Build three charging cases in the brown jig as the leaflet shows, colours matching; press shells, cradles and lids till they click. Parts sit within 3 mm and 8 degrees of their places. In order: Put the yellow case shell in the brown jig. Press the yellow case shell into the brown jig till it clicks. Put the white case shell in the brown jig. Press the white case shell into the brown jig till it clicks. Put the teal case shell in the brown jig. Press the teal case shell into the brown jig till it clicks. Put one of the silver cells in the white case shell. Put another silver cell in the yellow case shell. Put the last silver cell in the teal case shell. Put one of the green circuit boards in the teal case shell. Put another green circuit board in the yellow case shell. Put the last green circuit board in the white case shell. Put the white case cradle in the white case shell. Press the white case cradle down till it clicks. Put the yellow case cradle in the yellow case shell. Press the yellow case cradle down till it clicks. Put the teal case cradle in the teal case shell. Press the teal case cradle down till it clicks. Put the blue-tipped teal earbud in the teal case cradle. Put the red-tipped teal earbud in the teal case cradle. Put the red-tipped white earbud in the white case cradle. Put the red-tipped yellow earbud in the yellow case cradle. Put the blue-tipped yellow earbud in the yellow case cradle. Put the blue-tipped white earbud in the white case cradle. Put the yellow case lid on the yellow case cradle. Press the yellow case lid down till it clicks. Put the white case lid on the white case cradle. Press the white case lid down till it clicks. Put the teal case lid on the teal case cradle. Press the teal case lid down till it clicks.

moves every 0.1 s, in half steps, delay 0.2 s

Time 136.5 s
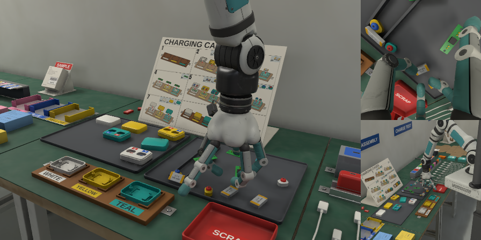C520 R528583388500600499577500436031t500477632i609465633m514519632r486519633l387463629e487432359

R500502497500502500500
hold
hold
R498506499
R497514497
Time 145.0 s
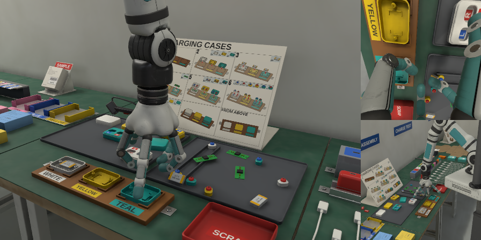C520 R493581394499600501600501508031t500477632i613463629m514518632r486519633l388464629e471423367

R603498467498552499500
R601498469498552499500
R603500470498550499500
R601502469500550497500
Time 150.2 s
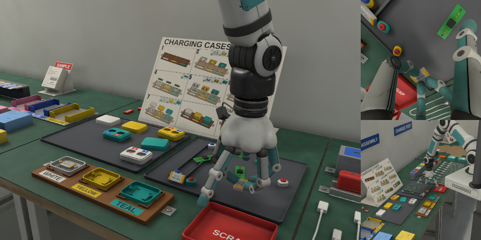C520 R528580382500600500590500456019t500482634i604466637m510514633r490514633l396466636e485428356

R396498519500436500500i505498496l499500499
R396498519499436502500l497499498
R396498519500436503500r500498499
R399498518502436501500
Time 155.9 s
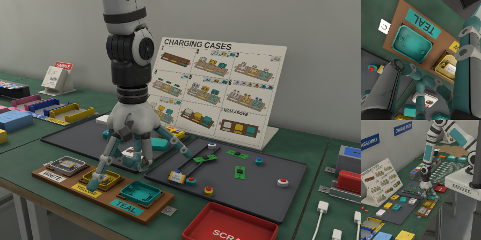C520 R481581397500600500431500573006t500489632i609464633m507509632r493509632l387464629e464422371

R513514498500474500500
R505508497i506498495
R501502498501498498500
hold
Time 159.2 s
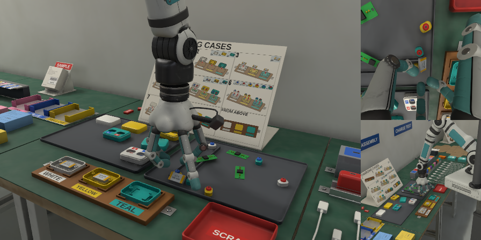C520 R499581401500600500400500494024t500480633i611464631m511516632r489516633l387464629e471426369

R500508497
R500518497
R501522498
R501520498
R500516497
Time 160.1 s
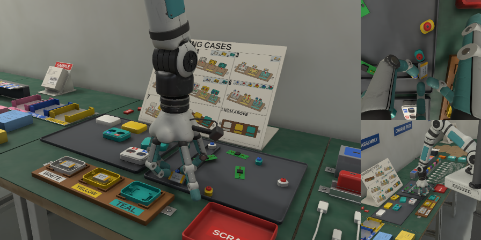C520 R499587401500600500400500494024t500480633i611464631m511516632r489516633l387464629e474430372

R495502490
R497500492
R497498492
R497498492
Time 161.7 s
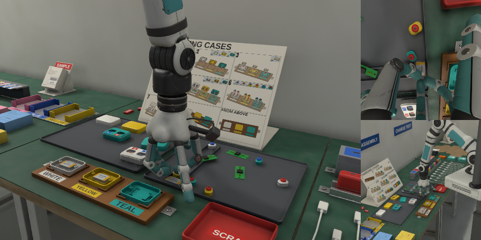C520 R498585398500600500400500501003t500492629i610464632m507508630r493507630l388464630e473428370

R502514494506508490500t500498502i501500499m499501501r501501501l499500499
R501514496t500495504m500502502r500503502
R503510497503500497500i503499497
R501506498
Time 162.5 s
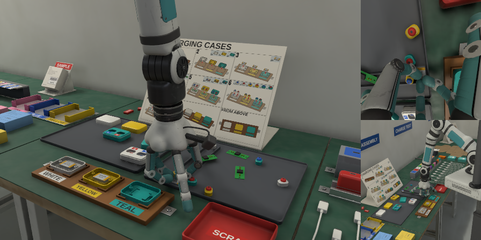C520 R499589398507600504400507506005t500489632i612463629m507508632r493508632l387463629e473430372

R477500512499500502500
R478500510
R482500508
R486500504502500501500
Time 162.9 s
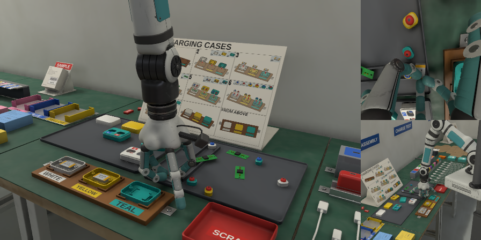C520 R495589401507600503400507506006t500489632i613463629m507508632r493508632l387463629e471430374

hold
hold
hold
R500494497499502502500m500502502
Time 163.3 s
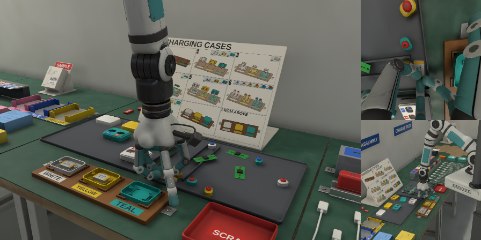C520 R492589402506600504400506506006t500489632i613463629m506508632r493508632l387463629e470430375

R502488494499504502500
R515488489496502502500m500501500
R524492484493500505500m500500499
R526500483496500507500
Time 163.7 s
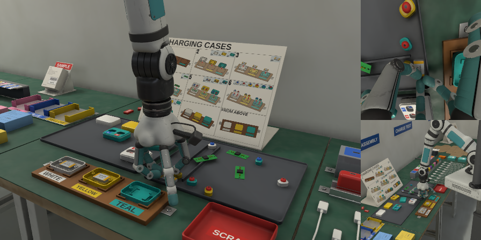C520 R493588401505600502400505508007t500489632i613463629m507510634r493509633l387463629e470429374

R520504486501500508500m499499499
R511508491500500506500
R503508497
R498506499
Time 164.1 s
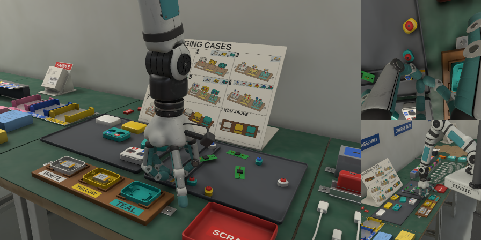C520 R498588398500600500400500508007t500489632i613463629m507510633r493509633l387463629e474430372

R498502499
R496502499r501501501
R490502502
R482502508
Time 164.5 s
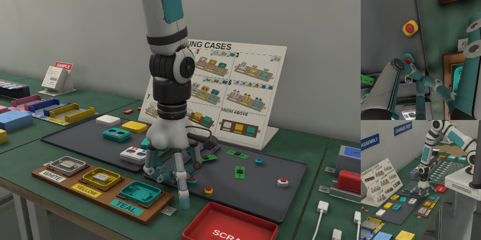C520 R498589399500600500400500508006t500489632i613463629m507509632r493508632l387463629e474431372

R475502510
R471502512t500499501r501502501
R471502512m499501501
R474502512t500499502r501503502
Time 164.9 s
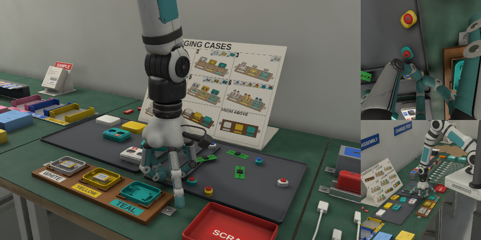C520 R494589401500600500400500508005t500489632i613463629m507508632r493508632l387463629e472431374

R479502509
R488502505
R494502500
Rr501503502
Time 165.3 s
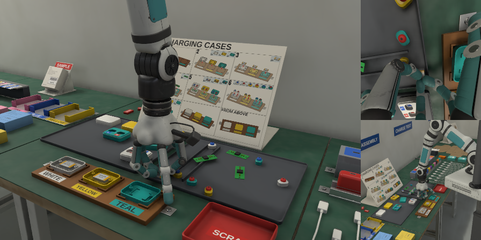C520 R489589403500600500400500508005t500490632i613463629m507509632r494508632l387463629e469431376

Rt500498502m498501501
hold
R502502501r500504502
R503502505
R506502508
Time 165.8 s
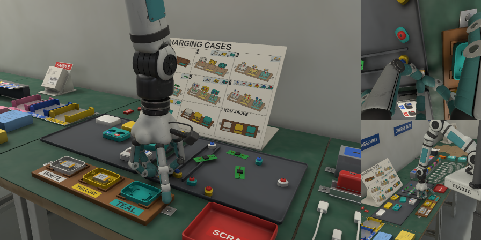C520 R489589404500600500400500508005t500490633i613463629m507509633r494508633l387463629e469431376

R508504509
R508504509t500498501r501503501
R506502508
R503496503m499501500r502503501
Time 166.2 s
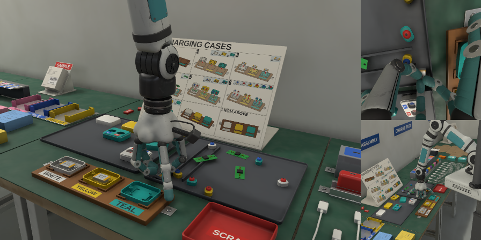C520 R491589406500600500400500508007t500489633i613463629m506509633r493509633l387463629e469431376

R501490498r502502501
R500490497t500501500m499500499r501499500
Rt500501499m500499499r500498499
Rt500501499
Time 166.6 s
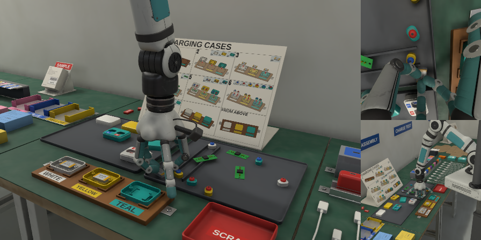C520 R492588407500600500400500508010t500487634i613463629m507510634r493512634l387463629e469431376

Rr501498499
R500496497r501499499
R500486497
R500478497500502500500t500499500m500501500r499501500
R498482499500508500500t500495500m502504500r497504500
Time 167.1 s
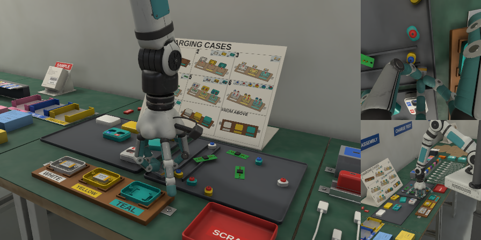C520 R491587407500600500400500508007t500489633i613463629m507509633r493510633l387463629e469430376

R498492499500518500500t500492500m504507500r495506500
R498498499500532500500t500491500m505508500r495507500
R501498498500548500500r496505500
R501498498500558500500m502503500
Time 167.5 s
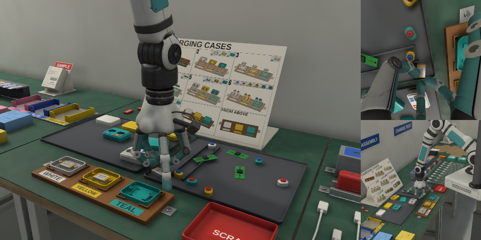C520 R491585407500600500402500522021t500481633i613463629m511515633r489515633l387463629e468428375

R498498499500562500500
R498498499500564500500
R498498499501564498500
R500498497501564498500
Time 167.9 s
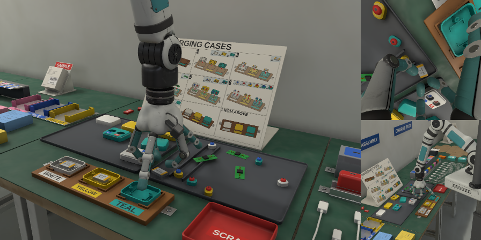C520 R491584407500600500422500563028t500478633i613463629m513518633r487517633l387463629e468428375

R498498499500564500500
R500498500500564500500
R498498499500564500500
R500498497500566500500
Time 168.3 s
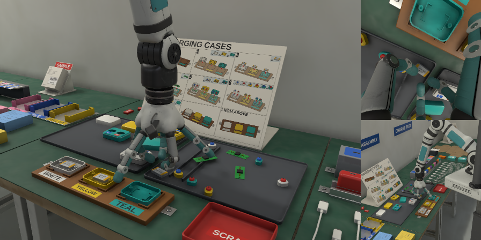C520 R491584408500600500460500592028t500478633i613463629m513518633r487518633l387463629e468428375

R500498497500566500500
R498498499500564500500
R498496499500564500500
R498496499501564498500
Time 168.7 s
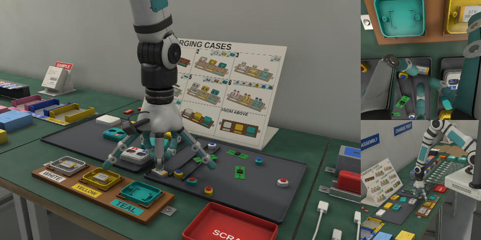C520 R491584408500600499508501600028t500478633i613463629m513518633r487518633l387463629e468428375

R498498499501564498500
R498498499500560500500
R501498498502554501500
R501498498502540501500
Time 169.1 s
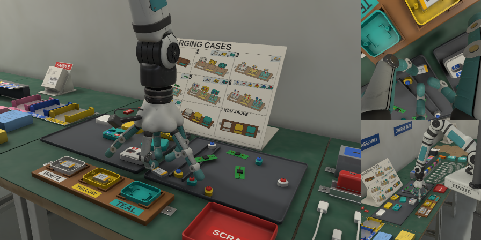C520 R491584408500600500553500585028t500478633i613463629m513518633r487518633l387463629e467428375

R500498497500524500500
R500498497500510500500
hold
R500498497500500500500
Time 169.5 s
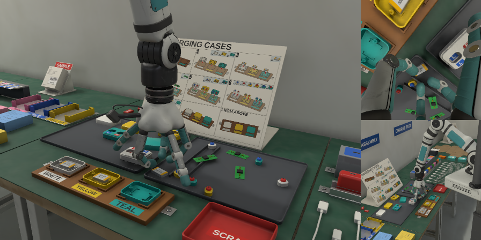C520 R491584408500600500569500572028t500478633i613463629m513518633r487518633l387463629e467428375

hold
hold
R498508499
R498516499500502500500
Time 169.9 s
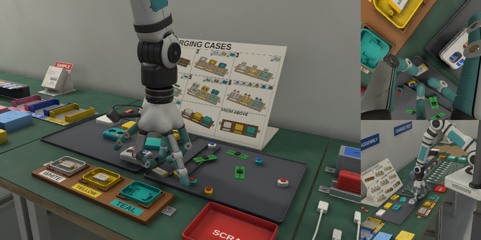C520 R491584408500600500569500572028t500478633i613463629m513518633r487518633l387463629e467428375

R498520499
R500520497
R500516497
R501508498
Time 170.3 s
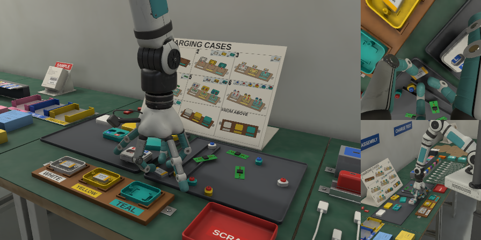C520 R491588408500600499570501571028t500478633i613463629m513518633r487518633l387463629e469431377

hold
hold
Rt500502500m499498500r502499500
Rt500505500m497496500r503496500
Rt500505500m497496500r503496500
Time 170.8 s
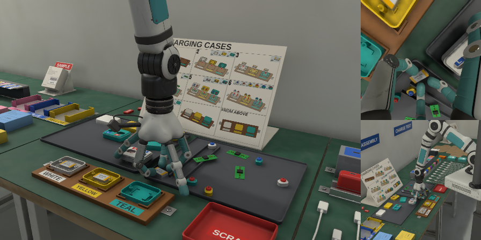C520 R491590408500600500570500571027t500478633i613463629m513518633r487517633l387463629e469432377

Rt500505500m497495500r503495500
Rt500505500m497495500r503496500
Rt500502498i499500501m499498498r501498498l501500501
Ri498501502r501498497l505502504
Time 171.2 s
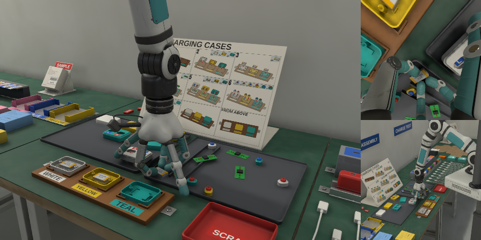C520 R491589408500600500570500571019t500483634i613463629m510514634r490514634l387463629e469432377

Ri497501503l506502505
Ri496501504l506502505
Ri496501504l505502504
Ri494502505r500498499l505502504
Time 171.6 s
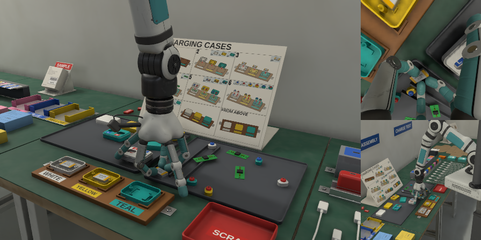C520 R491590408500600500570500571019t500482633i610464631m510514633r490514633l393465634e469432377

hold
R500490497m500498499
R500480497i498501502m501498499
R498472499t500502499i499500501r499498499l499499499
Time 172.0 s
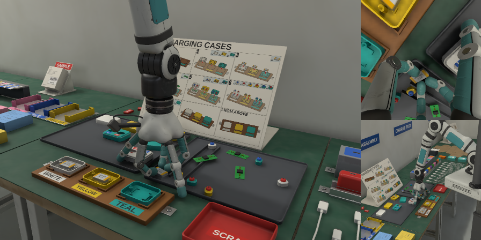C520 R491589408500600500570500571019t500482633i605466636m510514633r490514633l397467637e469432377

R498468496
R495470485500496500500i501500499l498499499
R491474471500492500500l498500499
R482480445500486500500m501499500r499499500l499500499
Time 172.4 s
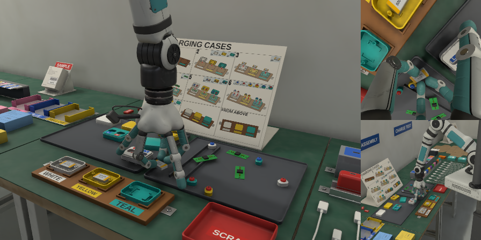C520 R490583407500600500569500572019t500482633i604466637m510514632r490514633l396466636e467427374

R477486422500480500500l498499498
R473494413500478500500l499499499
R473502415500478500500i501500499
R480510435500482500500
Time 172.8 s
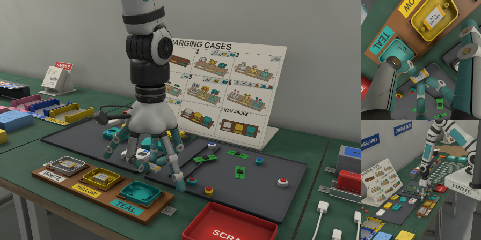C520 R486580392500600500559500581020t500482633i605466636m510514633r489514633l394465635e467421368

R487510460500490500500
R493506481500496500500
hold
hold
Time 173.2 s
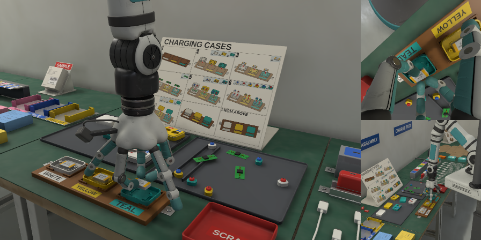C520 R483583383500600500552500586020t500482633i606466635m511514633r489514633l394465635e468420366

hold
R501506498
R503512500
R501516498
R500514497
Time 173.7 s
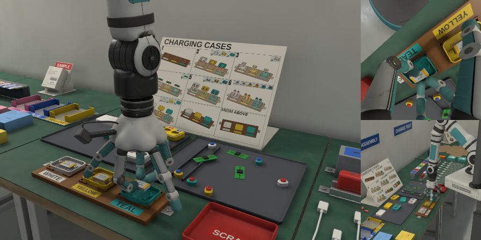C520 R483584383500600500552500586020t500482633i606466635m511514633r489514633l394465635e469422367

R500510497
R500506497
Rt500501500m500499500r500499500
Rt500499500m500501500r500501500
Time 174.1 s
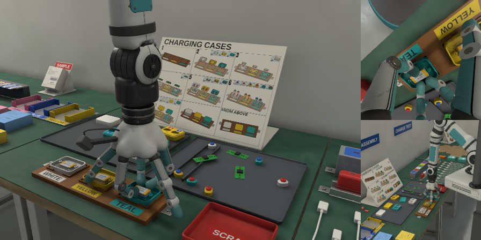C520 R483587383500600500552500586020t500482633i606466634m511514633r489514633l394465635e471424369

Rm501501500r499501500
Rt500498500
Rm501502500r499502500
R501500498t500497500m502503500r498503500
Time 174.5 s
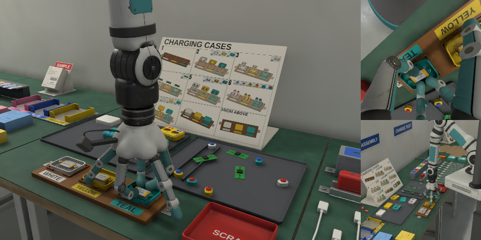C520 R483587383500600500551500586021t500481633i606466634m511515633r489515632l394465635e471424369

hold
R500500497500500500500i499501501r498503501
Rt500498501
Rm501502502
Rr498503502
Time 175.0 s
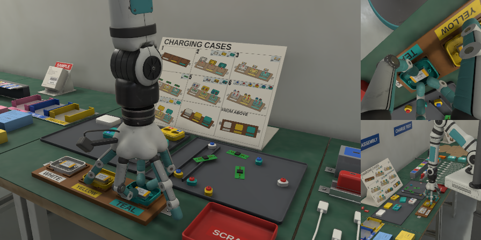C520 R483587383500600500551500586025t500479632i606466634m512516632r488516632l394465635e471424369

hold
R501498498i498501501m502502502
R501488498r498503503
R503476500t500501501i506498495m500500501r500501502l493498494
R510474506t500503498m498498498r502498498l494498495
R521480518t500508494i502499499m494493494r506493494l500500499
R542486537500502500500t500502499i503499498m498498499r502498498l498500498
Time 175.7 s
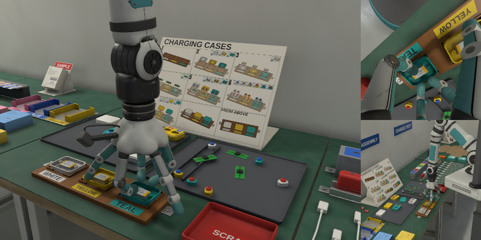C520 R484583384500600500551500586026t500480633i610465632m512517633r487517634l389464631e469421367

R563488552500504500500t500504498i498500502m498497498r502497498l501501501
R577492564500506500500t500497503i502499498m502502502r498502502l496499497
R583496569500506500500
R583498572500506500500
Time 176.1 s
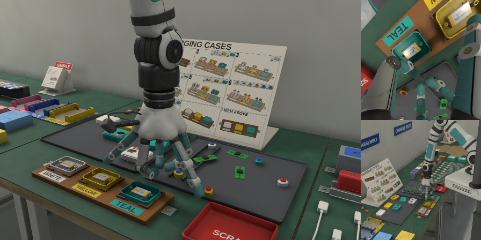C520 R496581395500600500554500584017t500484630i611464631m510513630r490514631l389464631e471423367

R583498572501506498500m501501501
R583498572501506498500m500501501r500500501
R584498571
R584498571501504498500
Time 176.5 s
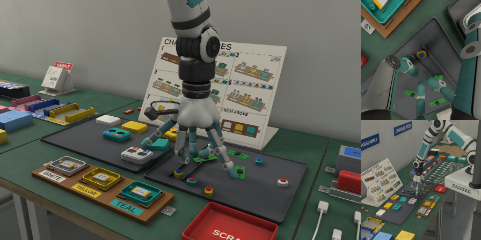C520 R515581411500600499557500582022t500481633i612463629m511515632r489516632l387463629e477432371

R582500571501506498500
R577506567501506498500
R569510560501504498500
R551514542501504498500
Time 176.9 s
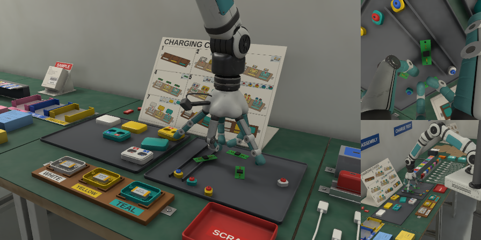C520 R532581427500600499560501580022t500481633i613463629m511515633r489515633l387463629e483446375

R532516525
R515510510
hold
hold
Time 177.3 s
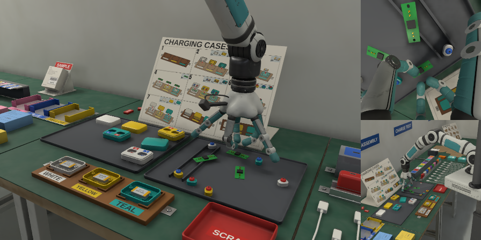C520 R540585433500600499562500579022t500481633i613463629m511515633r489515633l387463629e486457378

hold
R498506496
R497514495
R498520496
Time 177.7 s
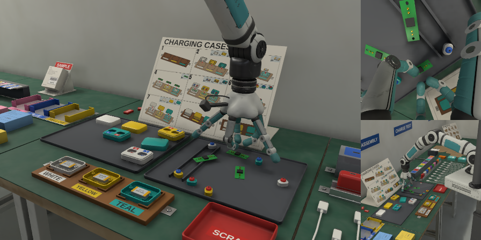C520 R540585433500600500562500579022t500481633i613463629m511515633r489515633l387463629e486457378

R500520497
R500514497
R500506497
hold
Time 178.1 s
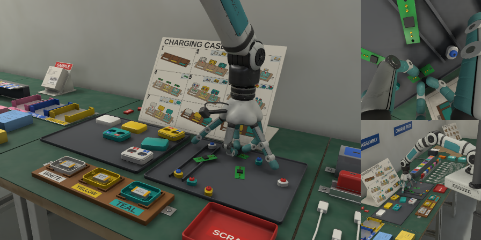C520 R540590433500600500562500579022t500481633i613463629m511515633r489515633l387463629e486460378

hold
Rt500502500m499499500r501498500
Rt500505500m497496500r503496500
Rt500505500r503496500
Rt500505500m497496500r503496500
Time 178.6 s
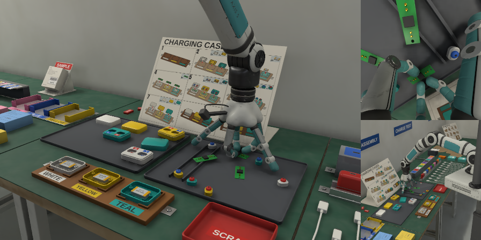C520 R540590433500600500562500579019t500483633i613463629m510514633r490514633l387463629e486460378

Rt500505500m497496500r503496500
Rt500503500m497496500r503496500
R498500499t500502498m499499498r501498498l501500501
Ri496501504m499498497r501498497l503501503
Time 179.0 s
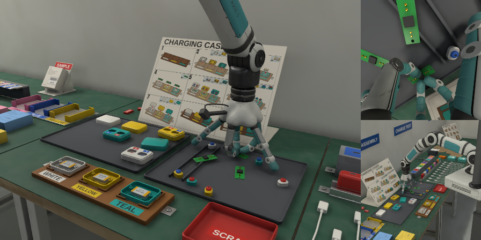C520 R540590433501600500562500579010t500487634i613463629m508511634r492511634l387463629e486460378

Ri494502505l504501504
Ri494502505l504501504
Rl504501503
Ri495502503r501499499
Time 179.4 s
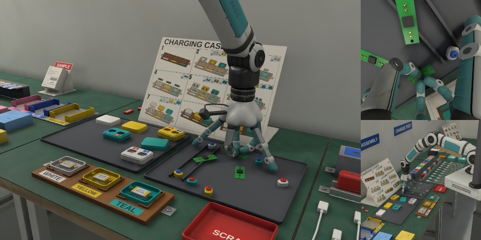C520 R540590433500600500562500579011t500487633i607465634m508511633r492511633l390464632e486460378

hold
R500496497
R500480497
R498462496
